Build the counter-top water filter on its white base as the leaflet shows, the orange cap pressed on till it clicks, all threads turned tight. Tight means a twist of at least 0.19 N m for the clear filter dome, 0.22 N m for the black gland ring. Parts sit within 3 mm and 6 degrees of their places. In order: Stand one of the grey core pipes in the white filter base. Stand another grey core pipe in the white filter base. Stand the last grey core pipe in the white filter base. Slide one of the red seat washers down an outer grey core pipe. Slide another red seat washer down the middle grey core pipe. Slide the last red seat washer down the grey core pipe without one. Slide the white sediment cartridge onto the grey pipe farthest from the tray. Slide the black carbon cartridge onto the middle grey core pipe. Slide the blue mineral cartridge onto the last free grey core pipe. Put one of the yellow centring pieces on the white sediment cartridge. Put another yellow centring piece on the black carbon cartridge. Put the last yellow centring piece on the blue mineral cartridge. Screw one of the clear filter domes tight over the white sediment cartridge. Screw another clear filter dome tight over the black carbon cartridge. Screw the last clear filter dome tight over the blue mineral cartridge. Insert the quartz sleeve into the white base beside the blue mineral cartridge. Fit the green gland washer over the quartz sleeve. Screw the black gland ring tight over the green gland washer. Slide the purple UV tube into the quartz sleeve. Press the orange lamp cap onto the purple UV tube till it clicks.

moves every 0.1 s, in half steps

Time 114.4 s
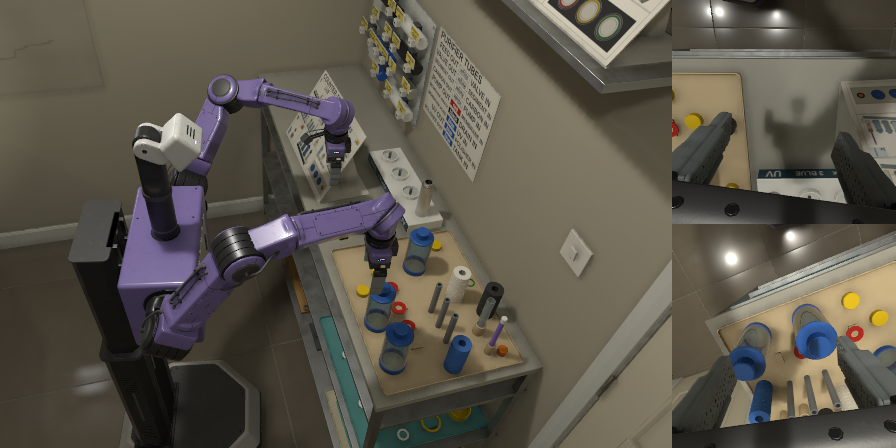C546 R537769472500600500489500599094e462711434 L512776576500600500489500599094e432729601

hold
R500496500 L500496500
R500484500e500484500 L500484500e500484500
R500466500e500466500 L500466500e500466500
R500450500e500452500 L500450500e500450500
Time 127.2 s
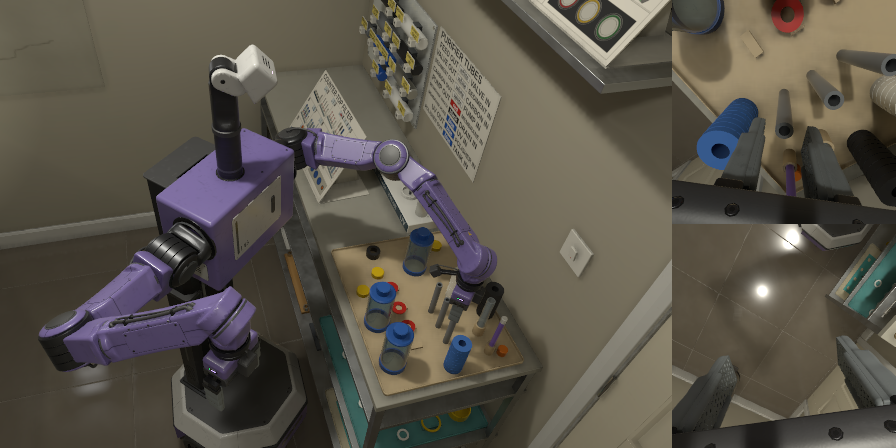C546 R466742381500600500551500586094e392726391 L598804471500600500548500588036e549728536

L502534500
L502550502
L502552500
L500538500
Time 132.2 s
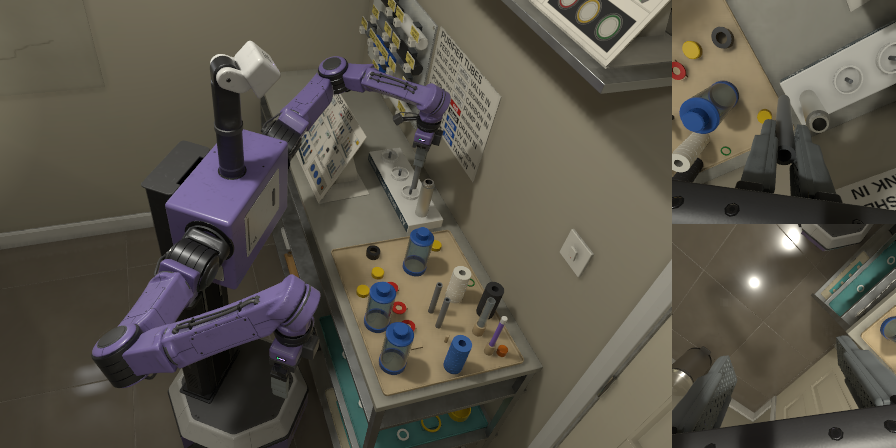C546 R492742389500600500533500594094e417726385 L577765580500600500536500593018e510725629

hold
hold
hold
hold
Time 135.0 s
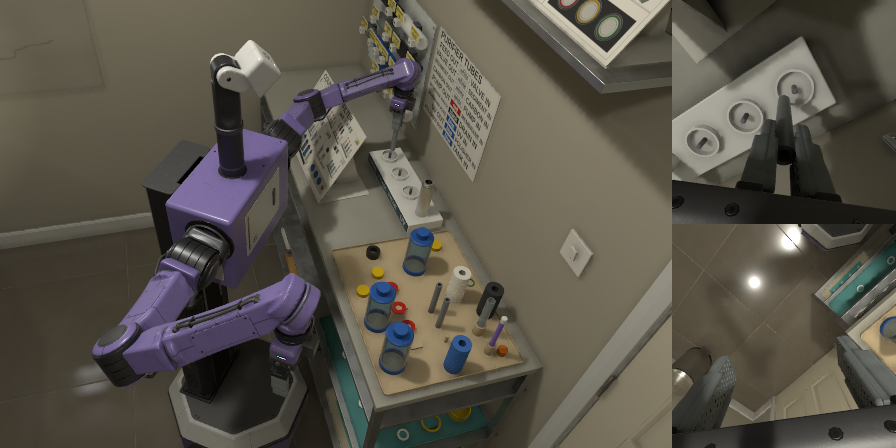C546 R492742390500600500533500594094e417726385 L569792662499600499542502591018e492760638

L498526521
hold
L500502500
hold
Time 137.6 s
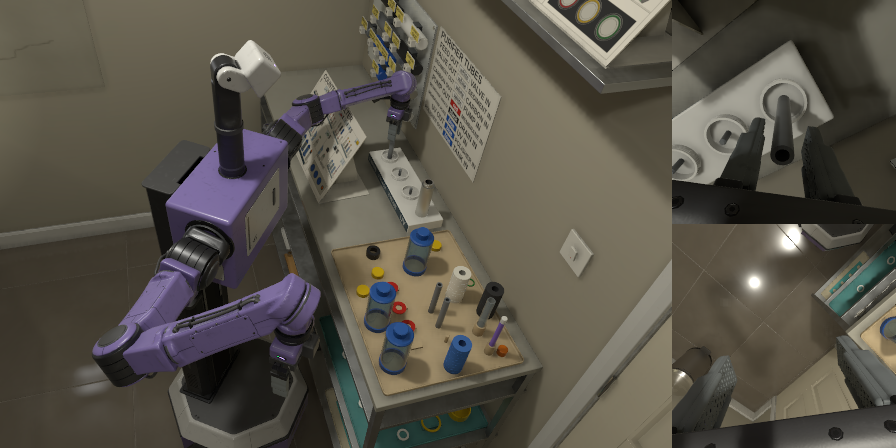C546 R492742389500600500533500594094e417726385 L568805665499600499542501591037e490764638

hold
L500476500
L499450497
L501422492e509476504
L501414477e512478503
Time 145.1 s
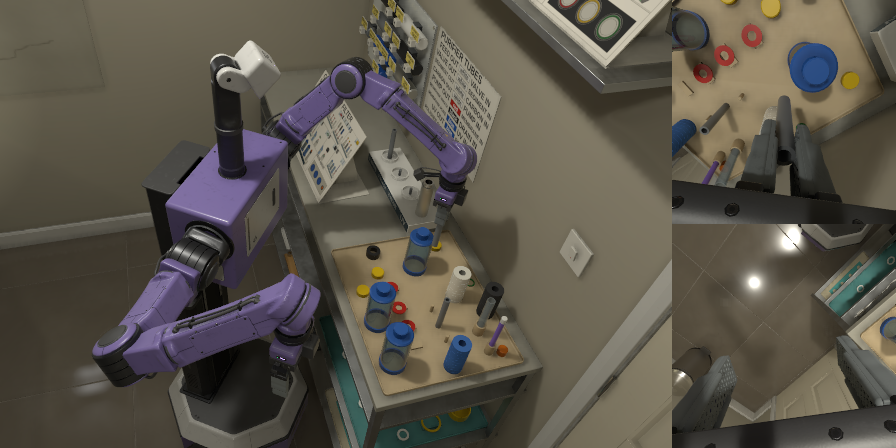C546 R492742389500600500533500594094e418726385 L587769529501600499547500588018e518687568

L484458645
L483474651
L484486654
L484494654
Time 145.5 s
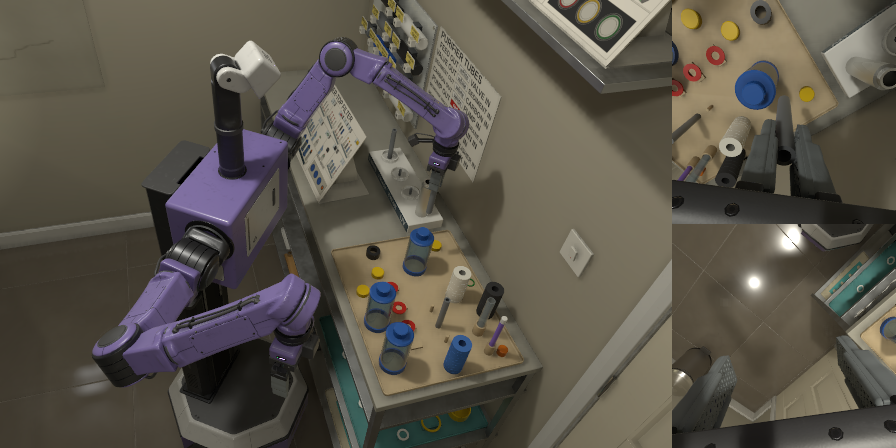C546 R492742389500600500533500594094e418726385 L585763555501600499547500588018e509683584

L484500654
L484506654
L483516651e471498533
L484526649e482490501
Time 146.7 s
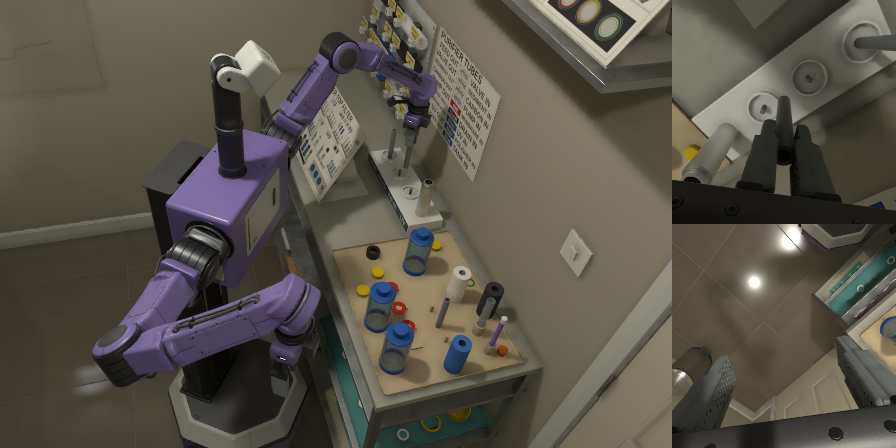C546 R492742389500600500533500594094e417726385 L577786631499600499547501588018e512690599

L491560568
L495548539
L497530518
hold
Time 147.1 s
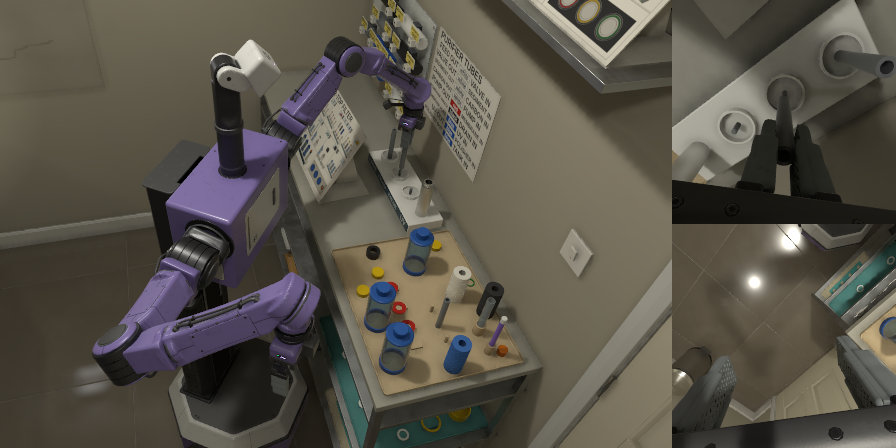C546 R492742390500600500533500594094e417726385 L576795640500600499547501588018e515695604

L500502500
hold
hold
hold
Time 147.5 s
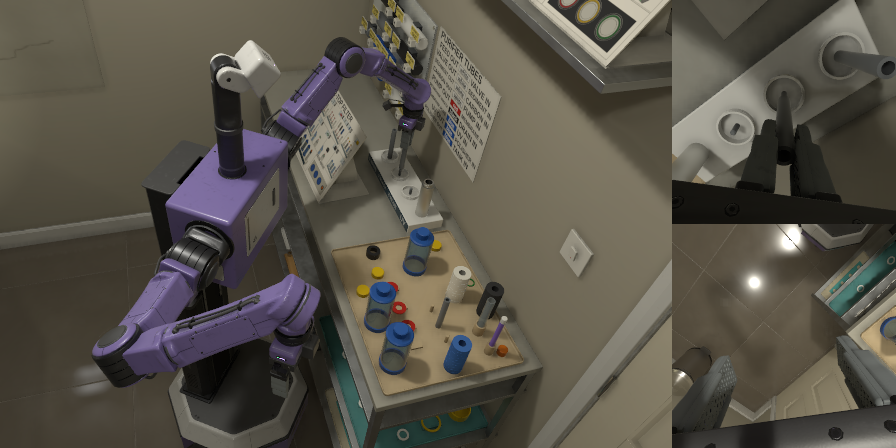C546 R492742389500600500533500594094e417726385 L576796640500600500547500588018e515696605

L499504502
L498508499
L498512499
L498512499
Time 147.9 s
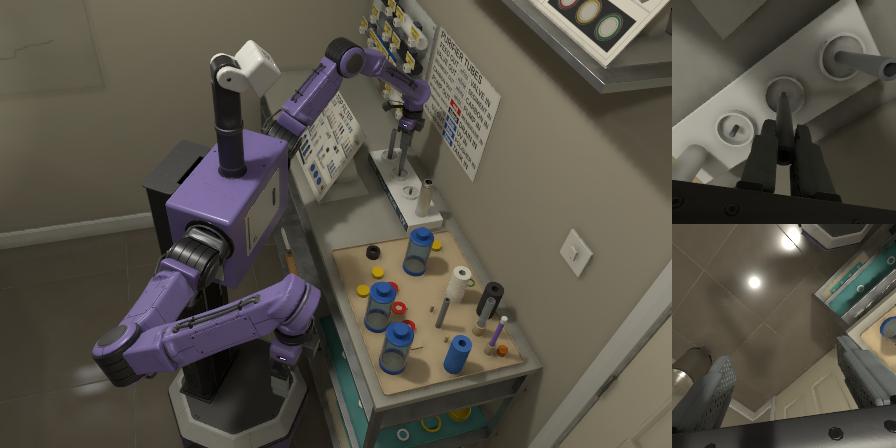C546 R492742389500600500533500594094e417726385 L576797640500600500547500588018e515696605

L499512502
L499512502
L500512500
L500512500
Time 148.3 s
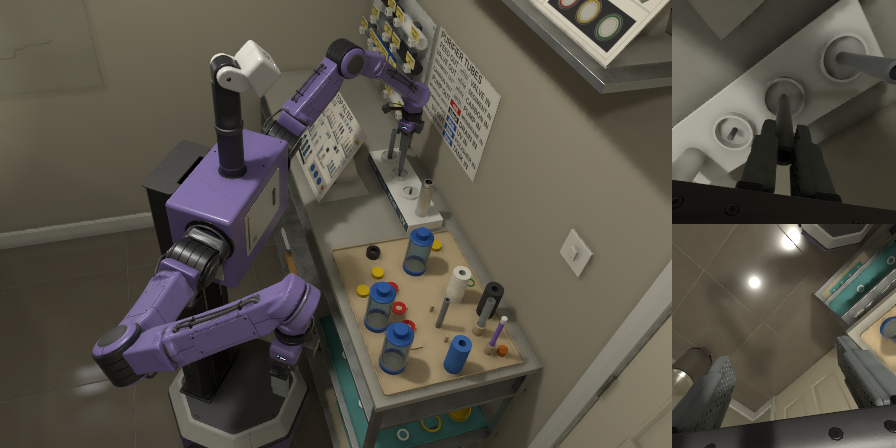C546 R492742389500600500533500594094e417726385 L576799640500600500547500588018e516697605

L500512500
L500512500
L500512500
L500512500
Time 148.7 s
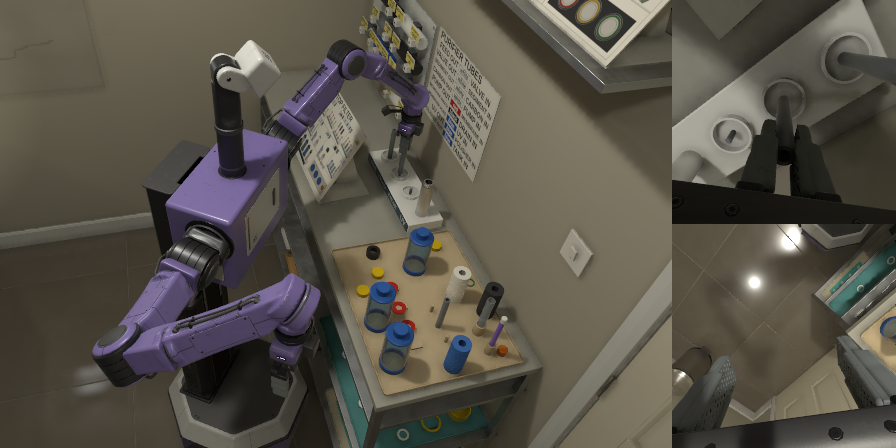C546 R492742389500600500533500594094e417726385 L576802640500600500547500588018e517698606

L500510500
L500510500
L500512500
L500512500500500500519
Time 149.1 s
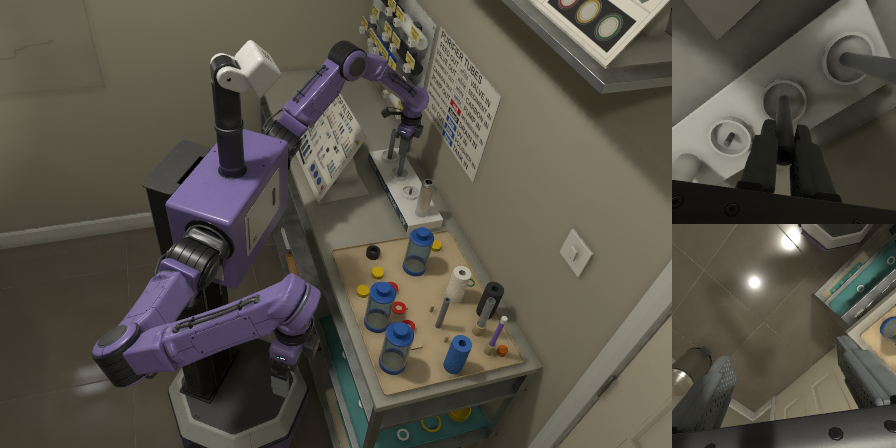C546 R492742389500600500533500594094e417726385 L576804640500600500547500588018e517699606

hold
hold
hold
hold
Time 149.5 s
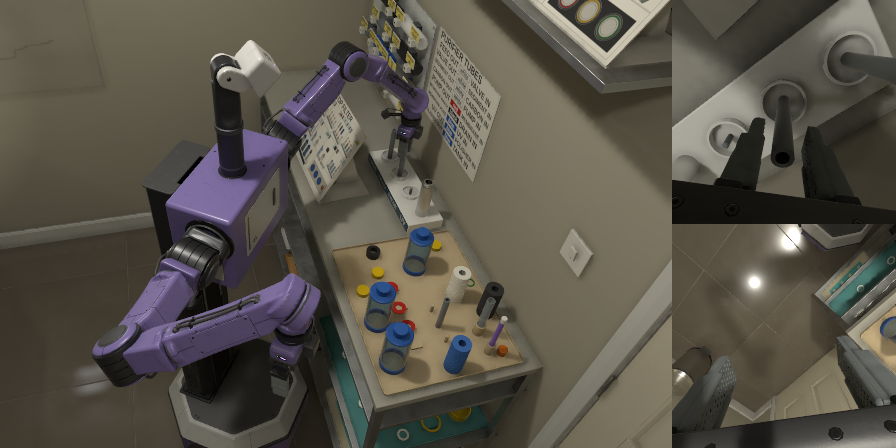C546 R492742389500600500533500594094e417726385 L576805640500600500547500588037e518700606

hold
hold
hold
hold
L500476500
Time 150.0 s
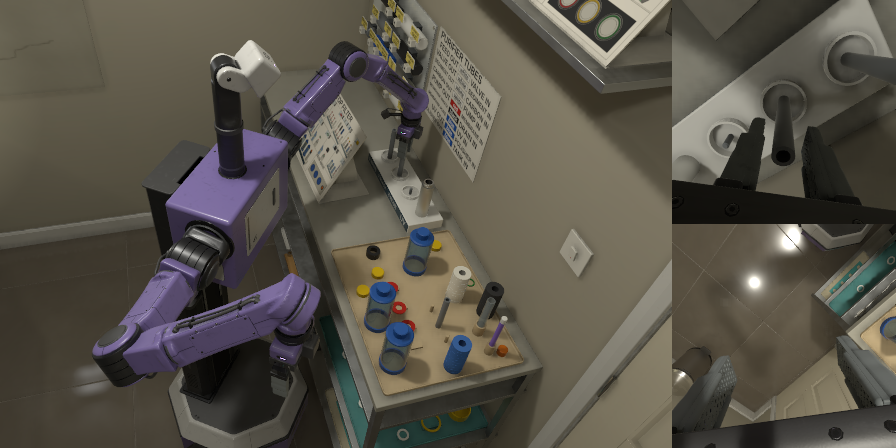C546 R492742389500600500533500594094e417726385 L576805640500600500547500588037e518700606

L501448498
L501424492
L501420477500496500500
L504436443500492500500
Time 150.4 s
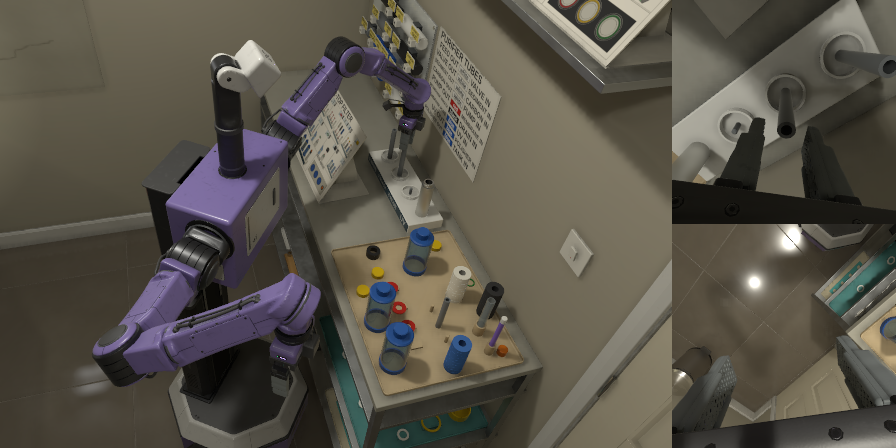C546 R492742390500600500533500594094e417726385 L576793639500600500547500588037e514694603

L510458407500486500500
L516480372500482500500
L520492352499478502500
L518496341499478502500
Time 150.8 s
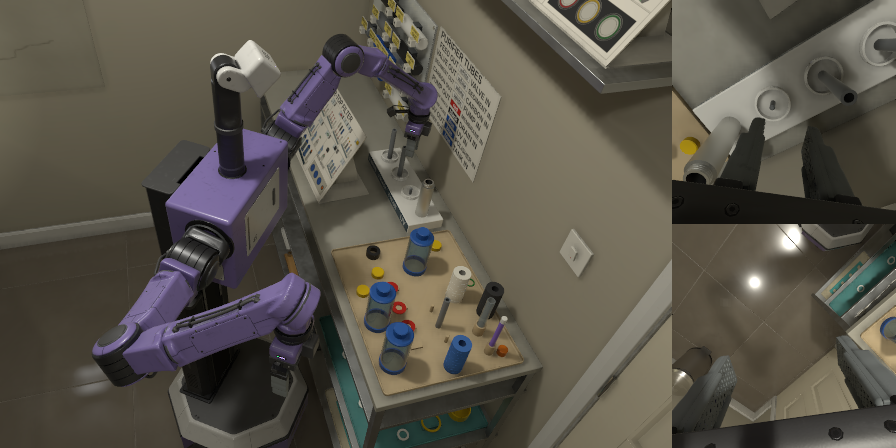C546 R492742390500600500533500594094e417726385 L578788619500600500537500593037e513687591

L519498339499478502500
L517498338500478500500
L519500339500476500500
L519500339498476499500
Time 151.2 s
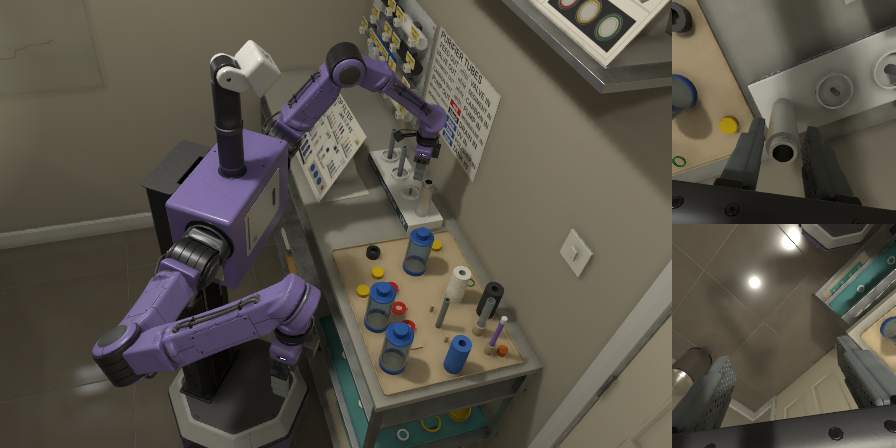C546 R492742389500600500533500594094e418726385 L582787589500600501524499597037e515684573

L519504339497476501500
L520506337497476501500
L520508337498478499500
L520508337498478499500
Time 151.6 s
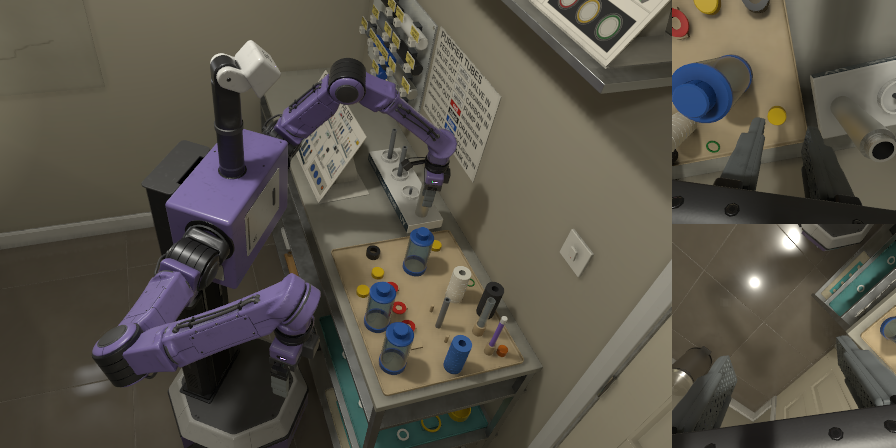C546 R492742389500600500533500594094e417726385 L585788560500600501509499600037e516686556

L519508339498478499500
L519510339498476499500e506540416
L519514339498476499500e513546427
L520522337498478499500e525550450
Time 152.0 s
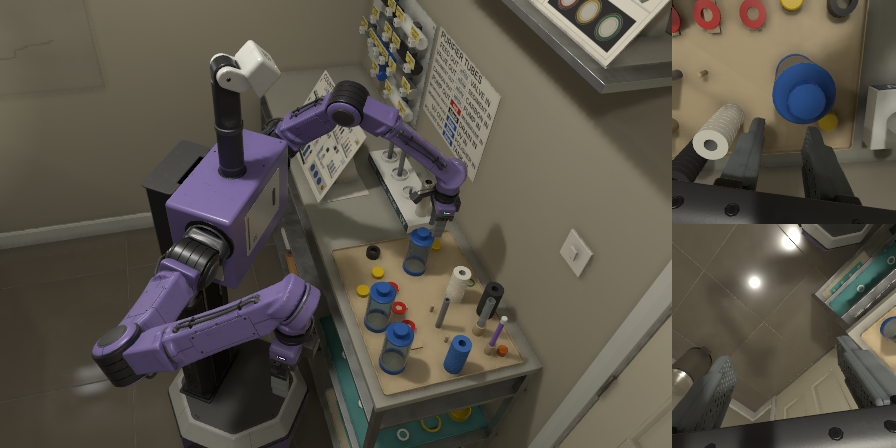C546 R492742389500600500533500594094e417726385 L589790531500600501494499600037e517693541

L521528340498478499500e535556467
L520532342498478499500e543568470
L520534346498478499500e546580472
L519532361498480499500e542588467
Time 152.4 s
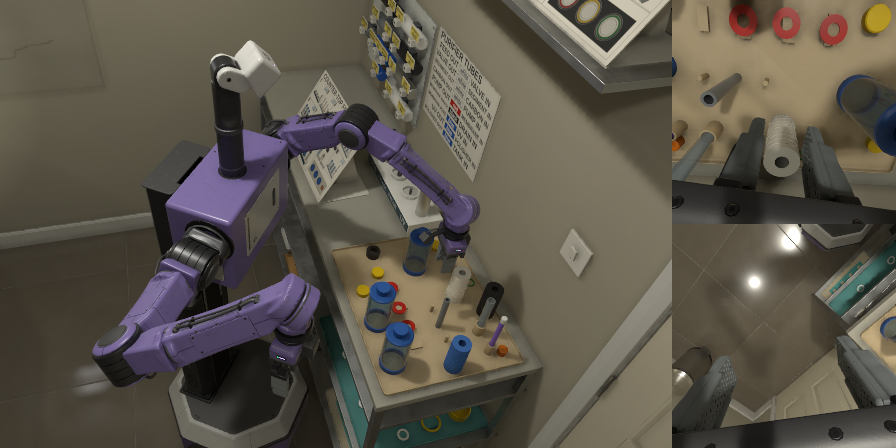C546 R492742389500600500533500594094e417726385 L592796502499600501480499598037e524705535

L517532381498482499500e536590471
L512536418499488497500e526576478
L508538454
L505526483
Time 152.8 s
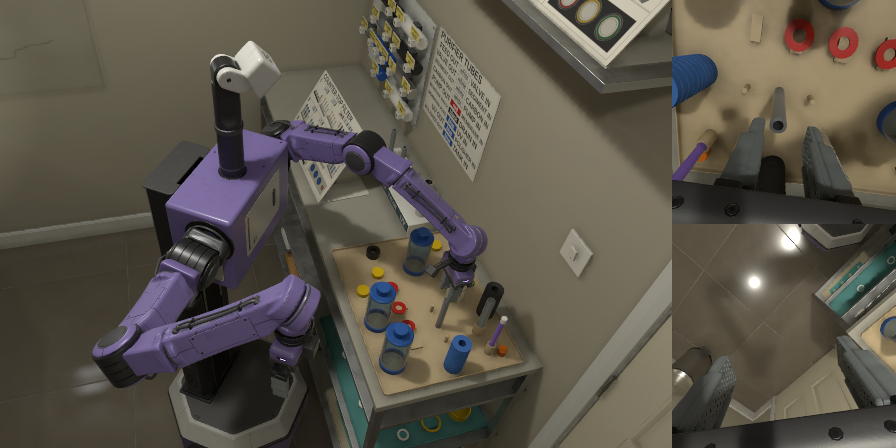C546 R492742389500600500533500594094e417726385 L594802485499600502472498596037e529720530

L504512495498498499500
hold
hold
hold
hold
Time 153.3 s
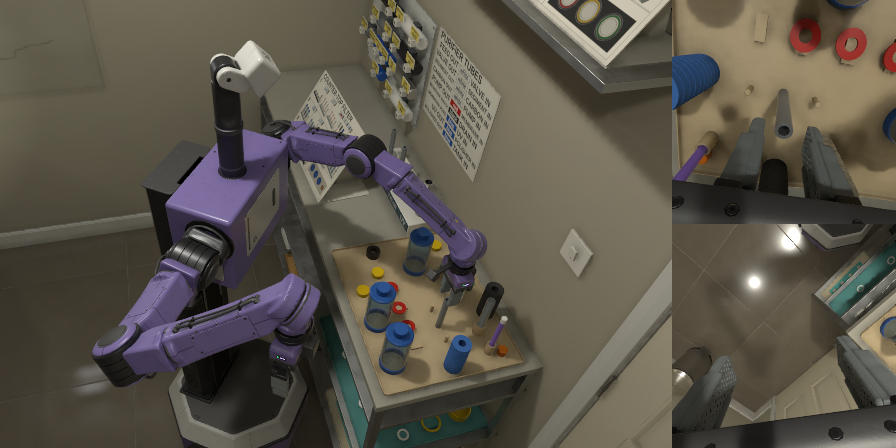C546 R492742389500600500533500594094e418726385 L594804484500600501471499596037e530721530

L501520503
L501542503
L499554502
L500550500
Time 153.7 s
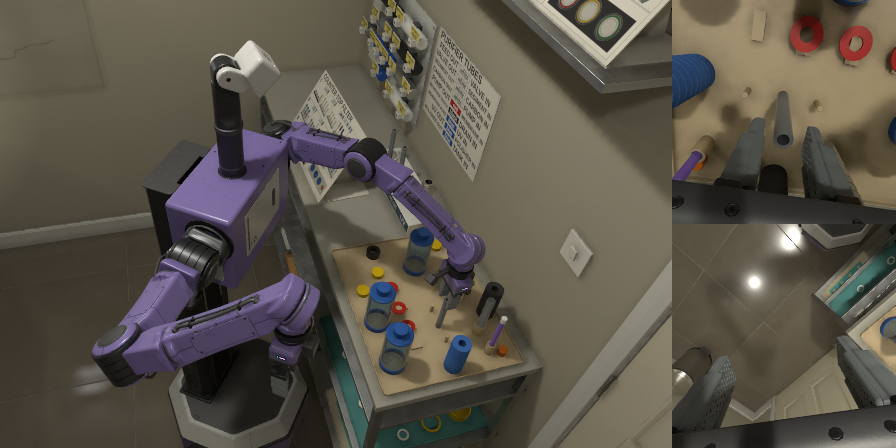C546 R492742389500600500533500594094e418726385 L594809485500600501471499596037e530725529

L500532500
hold
hold
L500500500498500499464
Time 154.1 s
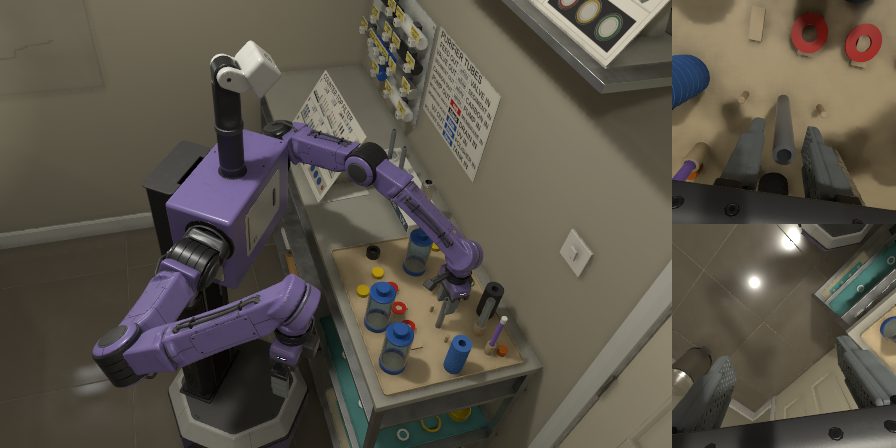C546 R492742389500600500533500594094e418726385 L594814485500600501471499596037e531727529

L500500500
hold
hold
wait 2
L500476500
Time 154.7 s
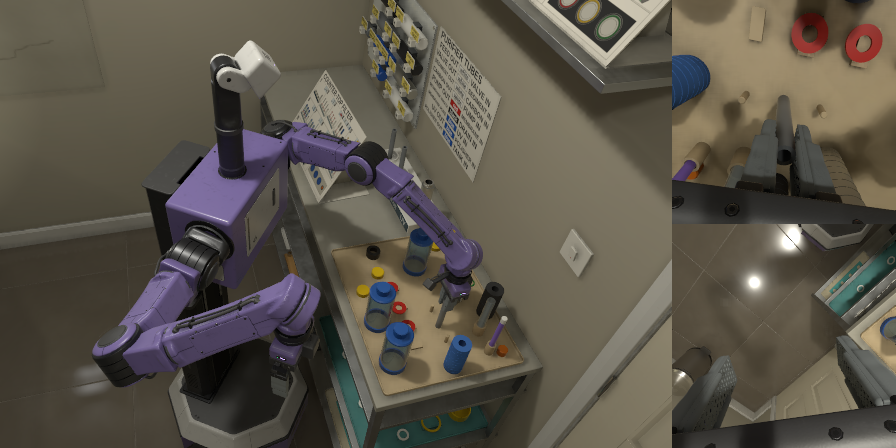C546 R492742389500600500533500594094e418726385 L594814485500600500471500596018e531726529

L500448500
L500414504
L498396514
L495386543
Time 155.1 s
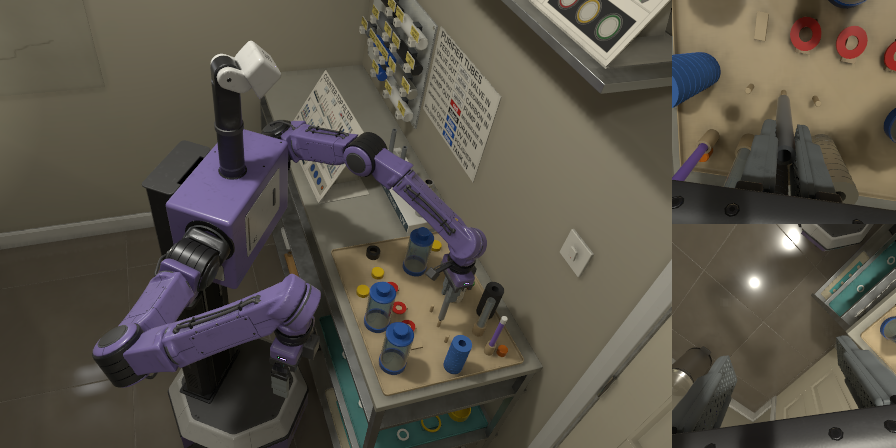C546 R492742389500600500533500594094e418726385 L594801485500600500471500596018e529718531

L492384577
L492394609
L490406630
L488416640
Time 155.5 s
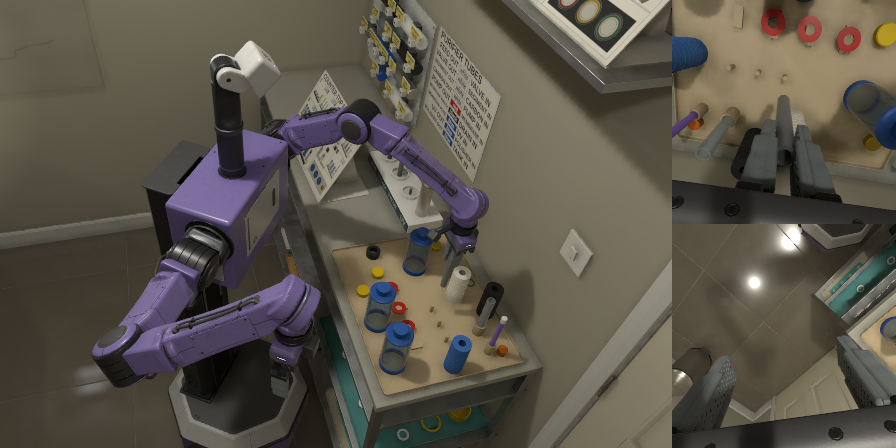C546 R492742389500600500533500594094e418726385 L593781502501600499471501596018e523700542

L487420642
L487426642
L488432644
L488442651
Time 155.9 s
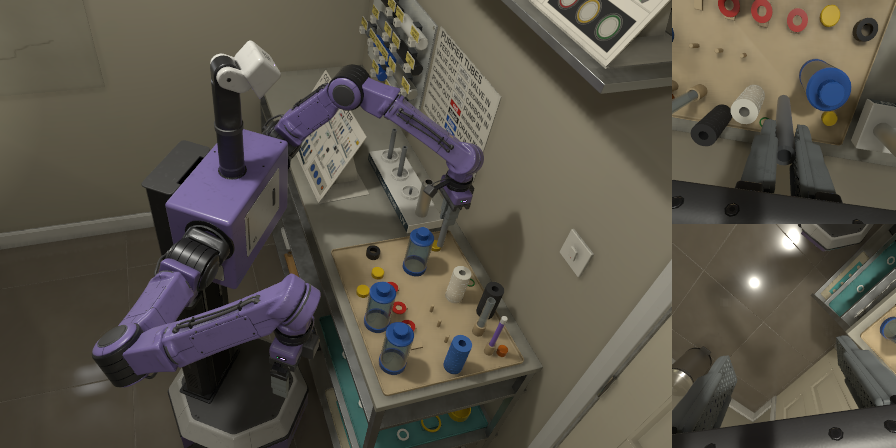C546 R492742389500600500533500594094e418726385 L591768527501600499471501596018e516687557

L487454657
L486468659
L487482661
L487490663e476490585
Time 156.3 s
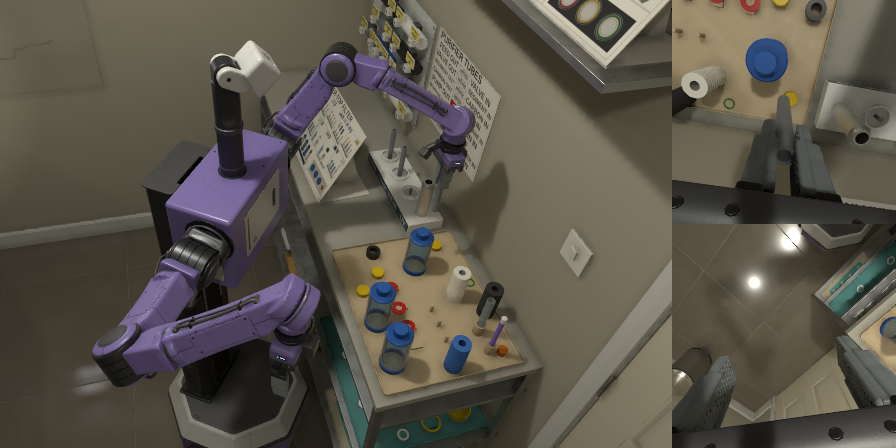C546 R492742389500600500533500594094e418726385 L589761555500600499471501596018e510681573

L487496663e476498583
L487502663e480504580
L486512661e484510576
L487538653e492518572
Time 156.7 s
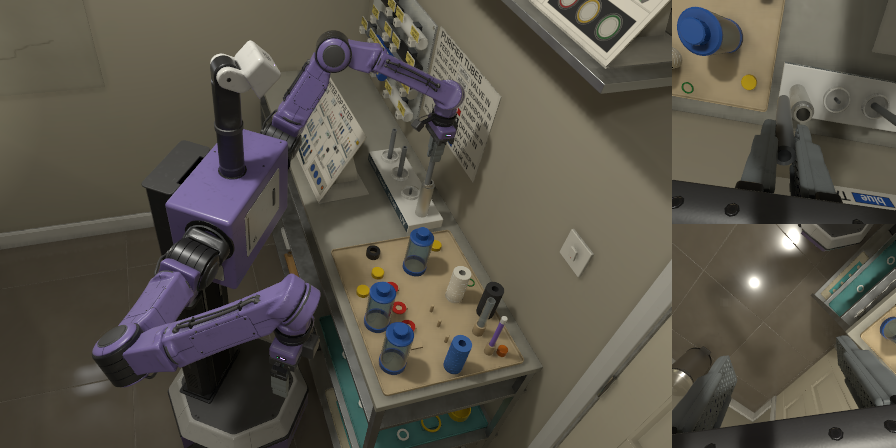C546 R492742389500600500533500594094e417726385 L586761584500600499471501596018e506682588

L487566642e504526569
L491598622e516536561
L493620601e528542553
L494624578e532544543
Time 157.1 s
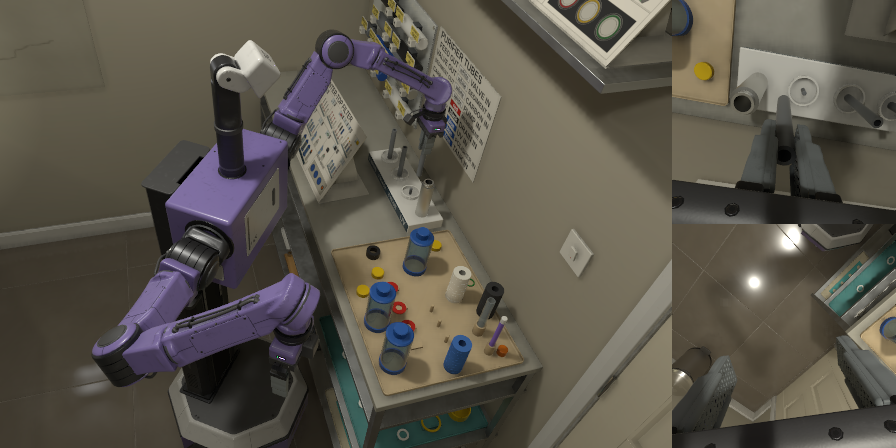C546 R492742390500600500533500594094e417726385 L584776607500600499471501596018e508688599

L495614560e533542535
L497590540503500499500e527536524
L496568524e522528515
L497538512
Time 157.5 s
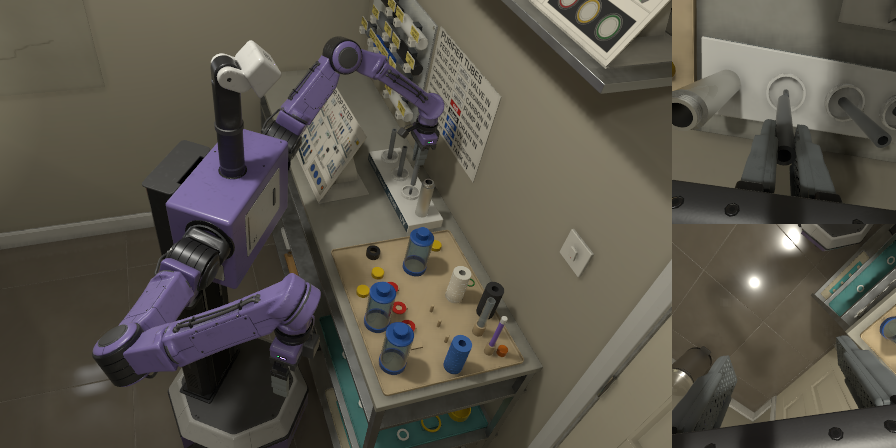C546 R492742390500600500533500594094e418726385 L584794615500600500471500596018e513695605

L498516504
hold
hold
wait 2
L499504502
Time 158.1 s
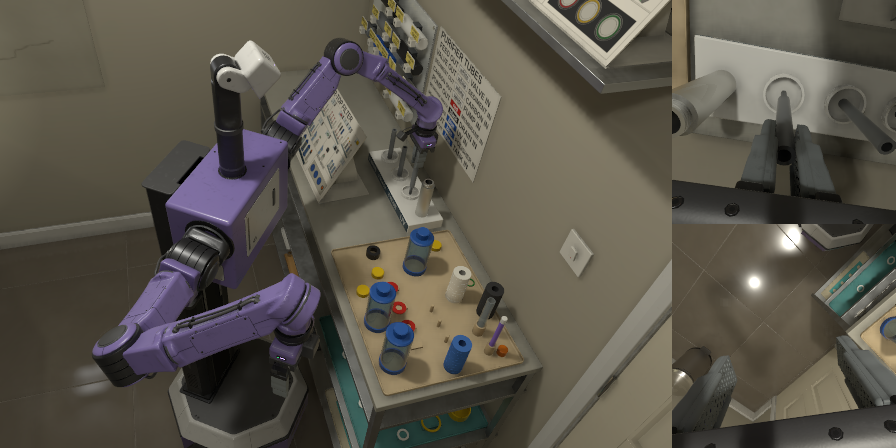C546 R492742389500600500533500594094e418726385 L584796616500600500471500596018e514695605

L497510501
L498512499
L500514500
L500512500
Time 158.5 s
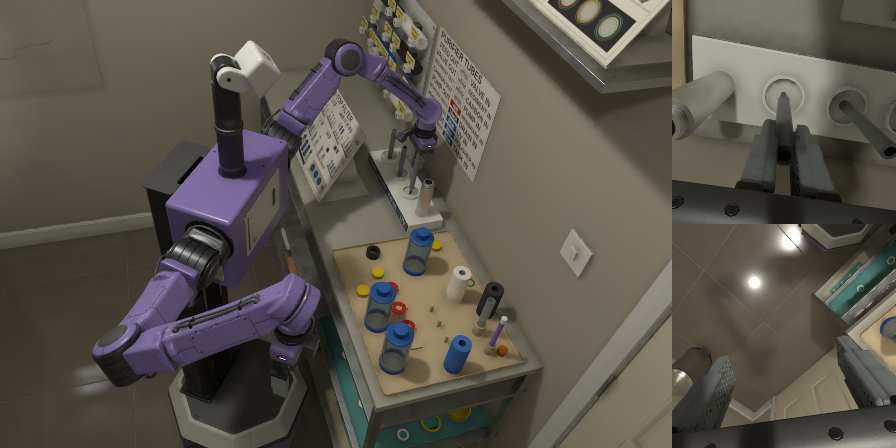C546 R492742389500600500533500594094e418726385 L583798616500600500471500596018e514696605

L500512500
L500512500
L500512500
L500512500
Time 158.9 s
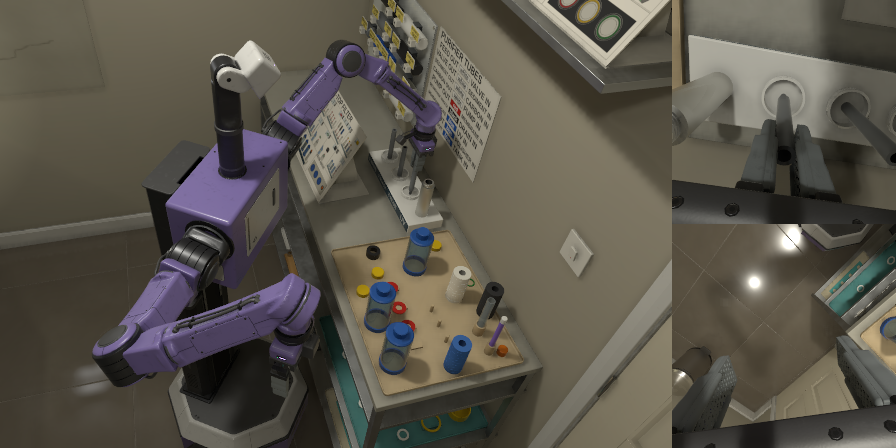C546 R492742389500600500533500594094e418726385 L583800616500600500471500596018e515697605

L500510500
L500512500
L500512500
L500512500
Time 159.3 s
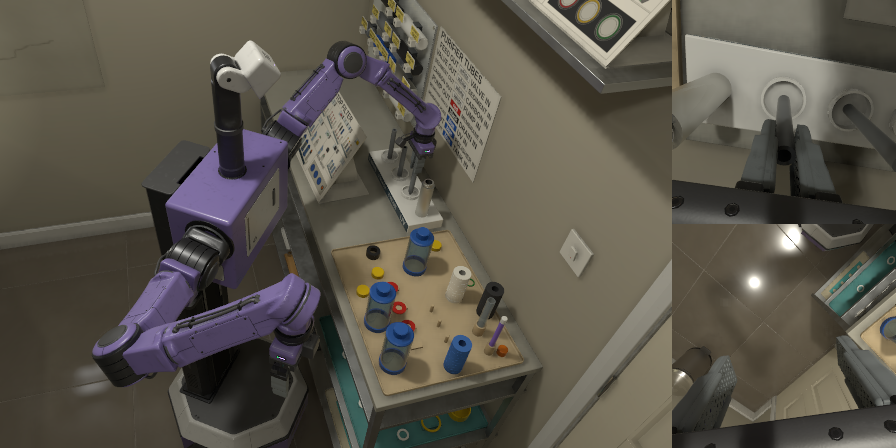C546 R492742389500600500533500594094e418726385 L583802616500600500471499596018e516698605

L500512500
L500512500
L500510500500500500519
L500506500
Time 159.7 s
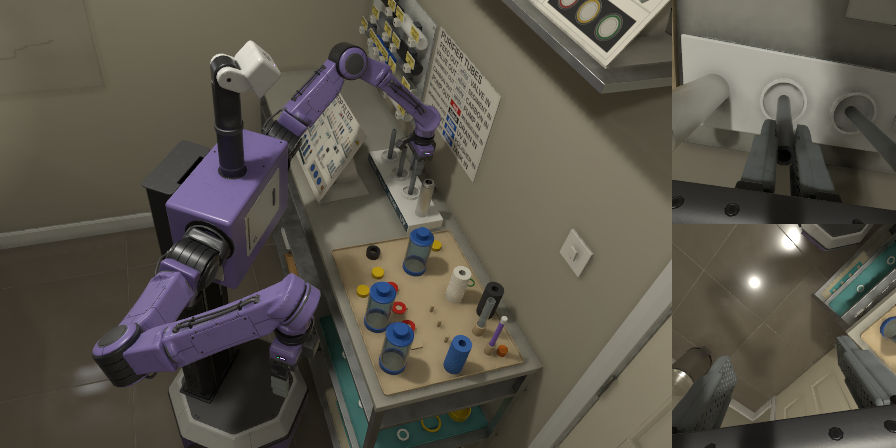C546 R492742389500600500533500594094e418726385 L583804616500600500471500596025e517699605

hold
hold
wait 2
L500476500
L498452499
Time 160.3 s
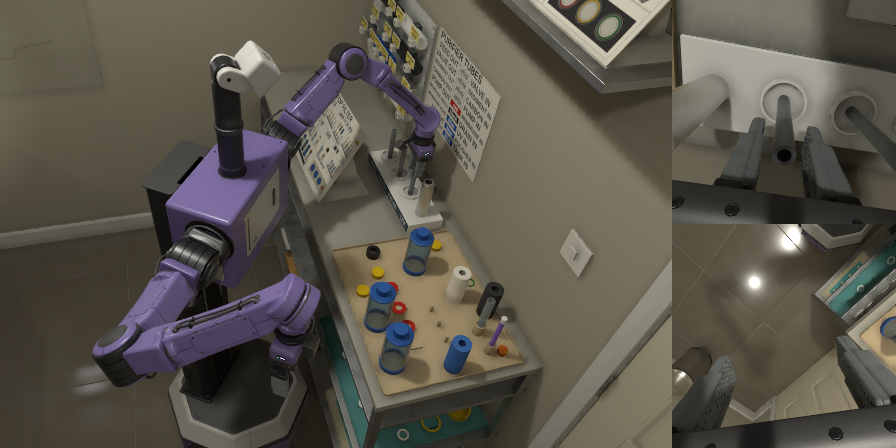C546 R492742389500600500533500594094e418726385 L583804616500600500471499596037e517699605

L499430493
L494426482500502500500
L489440452500504500500e472464480
L481464421500506500503e477464471
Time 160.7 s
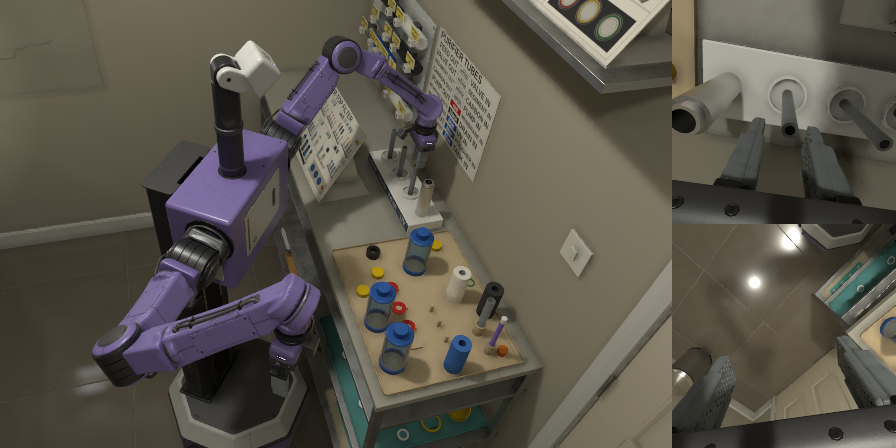C546 R492742389500600500533500594094e418726385 L583793614500600500472500596037e512692603

L475488388499508502500e485466457
L471500367499510502506e492468445
L469506355500512500500e497472440
L467510350500512500508e500474437
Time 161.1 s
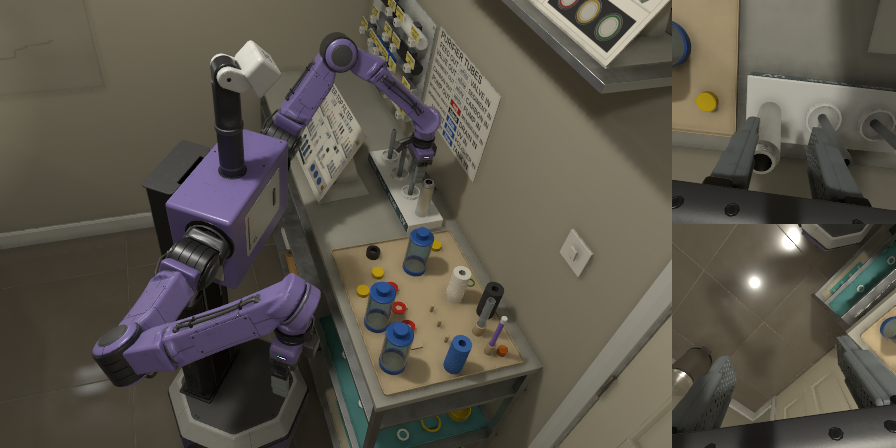C546 R492742389500600500533500594094e418726385 L578790590500600501478499598046e510686593

L465510349500512500500e503480434
L466512352497510501504
L466514352497510501500
L468518353497510501500
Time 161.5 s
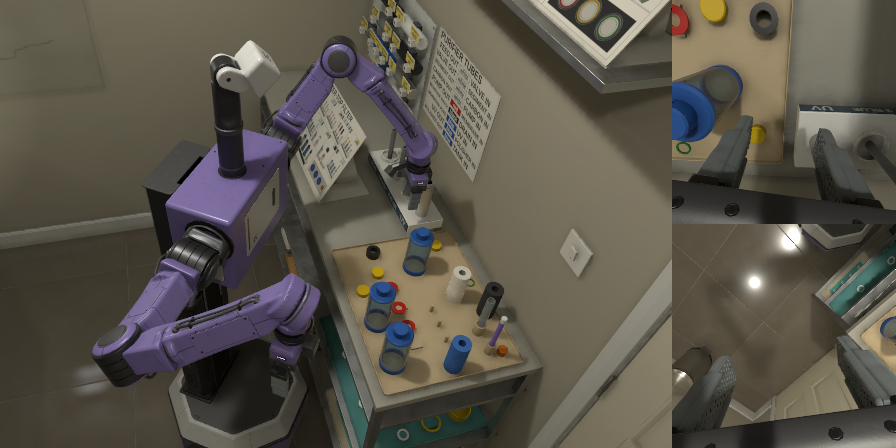C546 R492742389500600500533500594094e418726385 L572792563500600501484499599058e510683581

L468530353498512499500
L468544357498512499500
L470568369498510499500
L475588383497508501500
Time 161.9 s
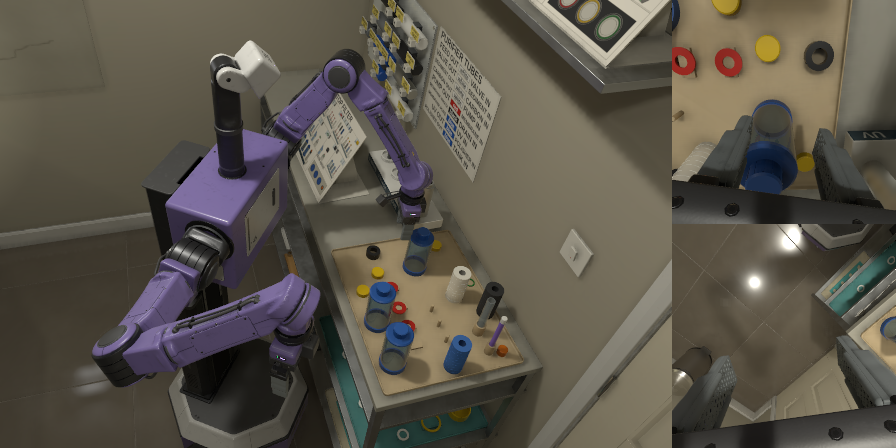C546 R492742389500600500533500594094e418726385 L566800537500600501491499600058e514684564

L478610400497508501500
L483620415
L486618429498506499500
L489604443
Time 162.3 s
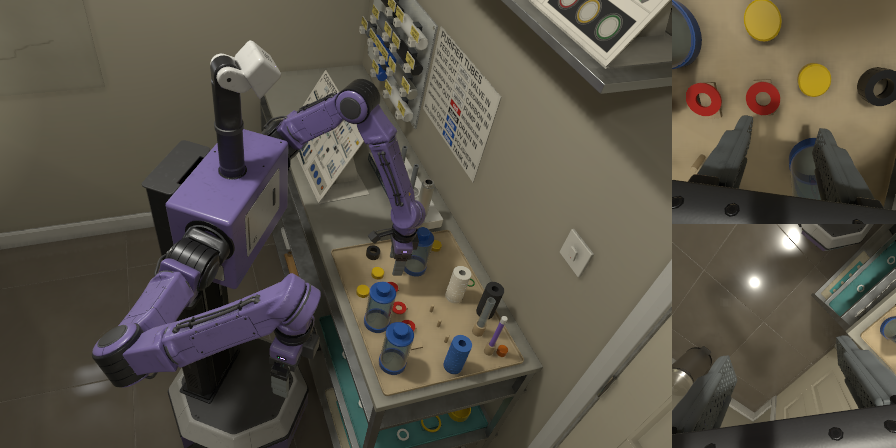C546 R492742389500600500533500594094e418726385 L562820521499600501495499600058e523696548

L492582462
L496560479498502499500
L499534491
L501516498
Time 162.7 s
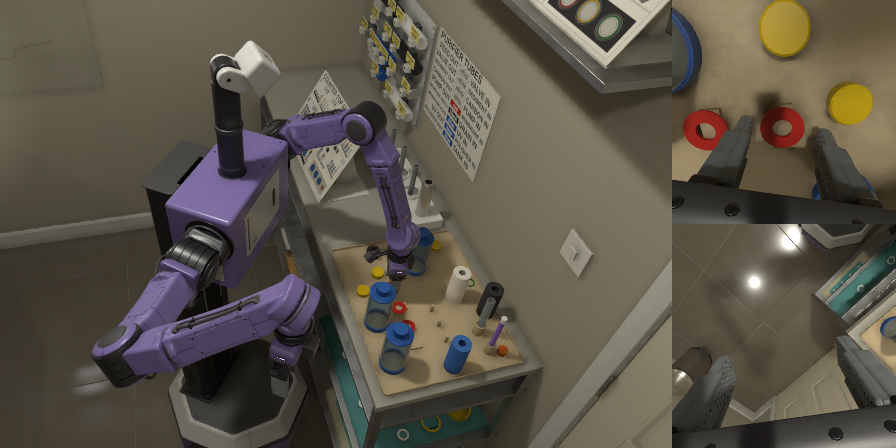C546 R492742389500600500533500594094e417726385 L561832516499600501497499600058e528705542

hold
hold
hold
L500508500
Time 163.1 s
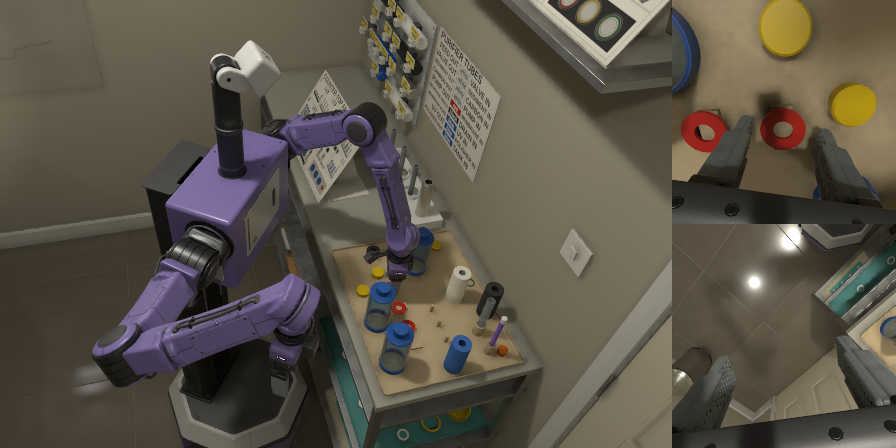C546 R492742389500600500533500594094e418726385 L561833516500600501497499600058e528705542

L500516500
L500522500
L502518501
L502512501
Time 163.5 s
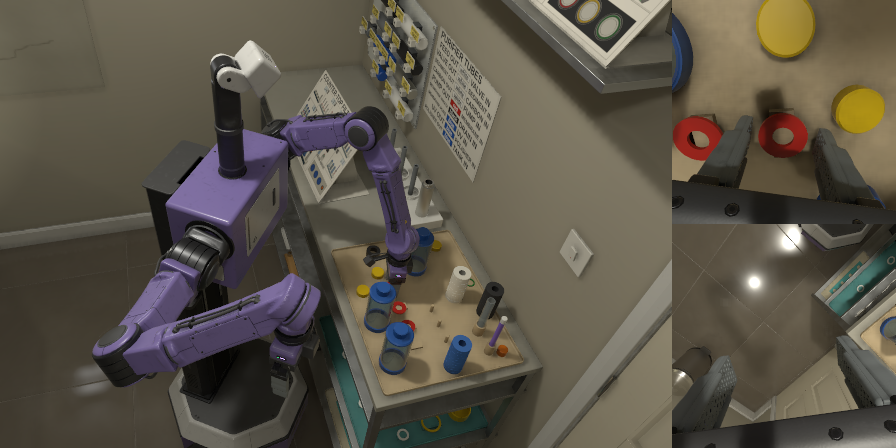C546 R492742389500600500533500594094e417726385 L561837516500600501497499600058e529708541

L500504500
hold
L500500500500500500460
L500500500500500500460
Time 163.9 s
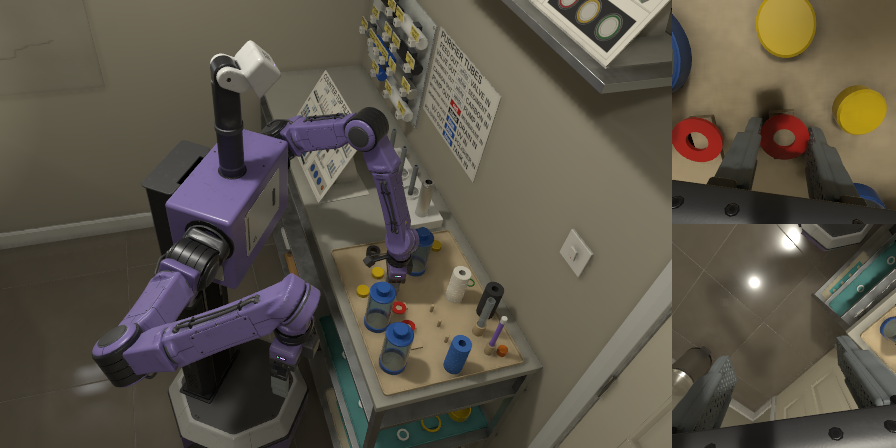C546 R492742389500600500533500594094e418726385 L561837516500600501497499600042e529708541

L500500500500500500460
L500500500500500500490
L500500500500500500490
L500500500500500500490
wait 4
L501478509e498482516
L501454518500498500500e490462530
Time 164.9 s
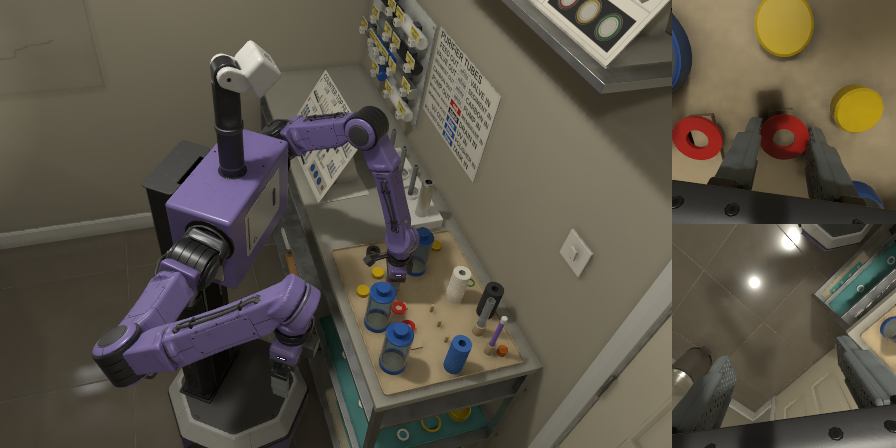C546 R492742389500600500533500594094e417726385 L561835517500600501497499600042e529708541

L502426538498494499500
L500410556500492500500
L503394577500490500500
L505386588502490501500
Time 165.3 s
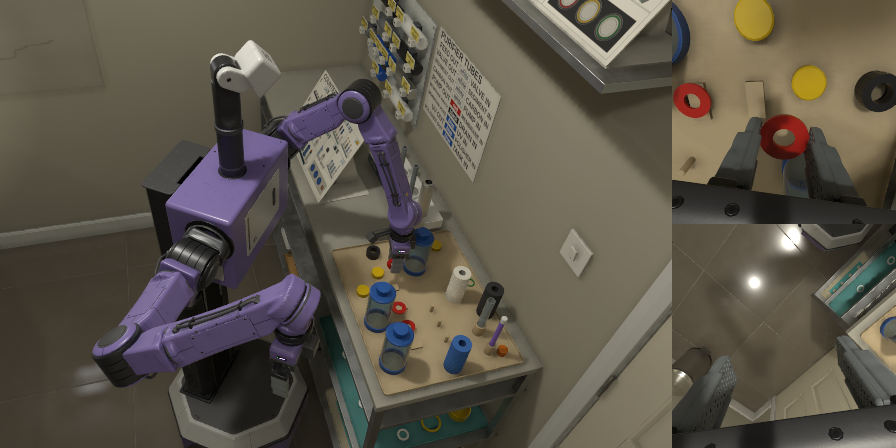C546 R492742389500600500533500594094e417726385 L562818527501600500492500600042e524695551

L505392604502488501500
L505404614501486503500
L505426630501482503500
L507444641501482503500
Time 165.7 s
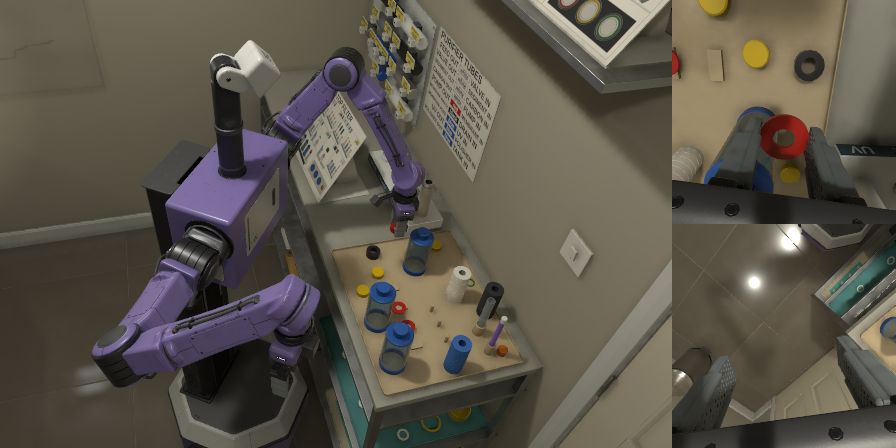C546 R492742389500600500533500594094e417726385 L563801548500600500483500599042e513683568

L506464648502482501500
L507474652502482501500e469492580
L508480653502480501500e472498577
L508482655502480501500e475504572
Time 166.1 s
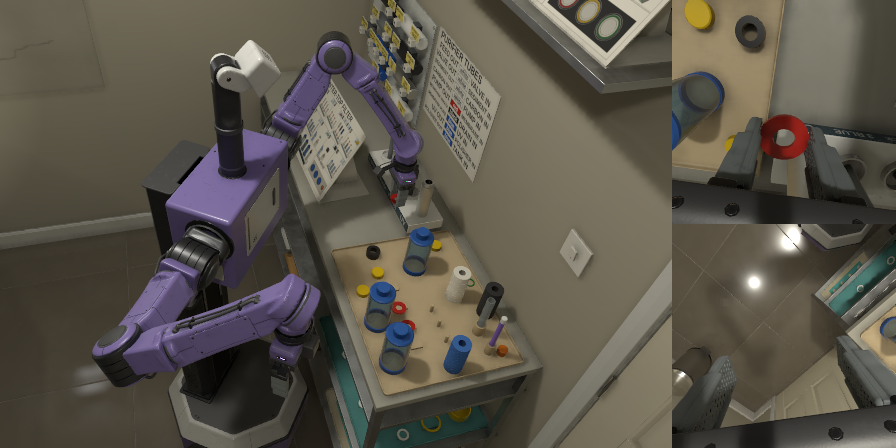C546 R492742389500600500533500594094e417726385 L564796575500600499472501596042e507681584

L508484655502480501500e477508562
L507484656504480502500e484506539
L505484656504480502500e500504511
L508486655504480502500e516504492
